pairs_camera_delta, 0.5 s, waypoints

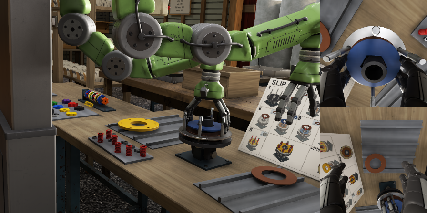R 388 26 969, -6 97 22, -85 6 -52, 126, tips 18 -74 146, 18 74 147, -18 74 147, -18 -74 146. L 152 61 1169, -6 97 22, -93 -13 35, 114, tips 19 65 148, 18 -65 148, -18 -64 148, -18 64 148. Base. Camera 1250, 6 -97 -22

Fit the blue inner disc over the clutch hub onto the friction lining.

R: position x=-1 y=+0 z=+0 rotation rx=-0.1 ry=+0.0 rz=+0.0 index index_x=+0 index_y=+0 index_z=+0 middle middle_x=+0 middle_y=-1 middle_z=+0 ring ring_x=+0 ring_y=+0 ring_z=+0 | L: position x=+0 y=+4 z=+1 rotation rx=+0.0 ry=+0.0 rz=-0.2 grip=-15 thumb thumb_x=-2 thumb_y=-38 thumb_z=+1 index index_x=+4 index_y=+59 index_z=-4 middle middle_x=+4 middle_y=+58 middle_z=-5 ring ring_x=+4 ring_y=-58 ring_z=-4 | base forward=+0 left=+0 turn_left=+0.0
